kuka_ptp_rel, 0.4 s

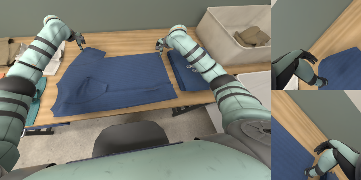R joints 49 48 -28 98 62 -91 67, 614 -245 859, 5 0 -100, 100 -1 5, 55, tips 13 5 105, 18 71 105, 3 73 105. L joints 66 40 -35 66 63 -78 51, 708 240 866, 2 0 -100, -100 1 -2, 56, tips 13 -5 105, 18 -73 105, 3 -74 106. Torso joints 195. Base. Head -9 54. Camera 159 -11 1291, 41 -9 -91, -15 -99 3

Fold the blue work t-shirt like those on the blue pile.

R: PTP_REL {A1 2.17, A2 -0.54, A3 -0.33, A4 -2.71, A5 2.96, A6 -2.00, A7 -0.66}
R: GRIP(39.9)
R: SET_thumb({thumb_x 0.0, thumb_y 8.3, thumb_z 0.1})
R: SET_index({index_x 0.0, index_y -6.7, index_z 0.0})
R: SET_middle({middle_x 0.0, middle_y -2.7, middle_z 0.0})
L: PTP_REL {A1 2.00, A2 -1.81, A3 -0.27, A4 -5.08, A5 0.58, A6 0.87, A7 -2.63}
L: GRIP(44.4)
L: SET_thumb({thumb_x 0.0, thumb_y -4.8, thumb_z 0.0})
L: SET_index({index_x 0.0, index_y 4.8, index_z 0.0})
L: SET_middle({middle_x 0.0, middle_y 3.6, middle_z 0.0})
